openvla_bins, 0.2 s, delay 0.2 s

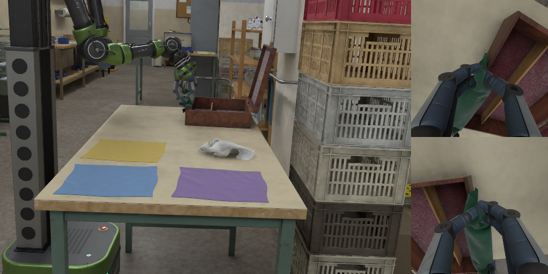R -100 -168 1994, -5 97 25, -100 -6 4, 0, tips 0 -8 144, 12 5 147, -12 7 147. L -92 -219 2195, -5 97 24, 96 -3 29, 0, tips 0 9 146, 12 -6 147, -12 -6 147. Base. Camera 1286, 5 -97 -25

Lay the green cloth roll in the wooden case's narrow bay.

139 130 128 128 128 128 0 128 128 128 128 128 128 128 128 128 140 130 128 128 128 128 0 128 128 128 128 128 128 128 128 128 128 128 128
